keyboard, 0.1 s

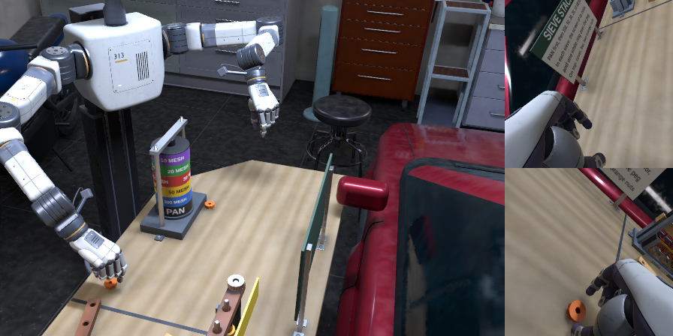R -330 878 898, 0 100 -1, 96 0 -27, 27, tips 15 17 125, 15 76 126, 6 44 74, -10 40 66, -21 40 59. L 38 709 1369, 0 100 1, -41 0 91, 23, tips 15 -21 124, 15 -73 125, 7 -43 74, -10 -40 66, -21 -39 60. Base. Camera 917, 1 53 85, 100 -3 0

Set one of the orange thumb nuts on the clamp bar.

R> f6 x6 thumb 0 2 0 index 0 -3 0 L> x1
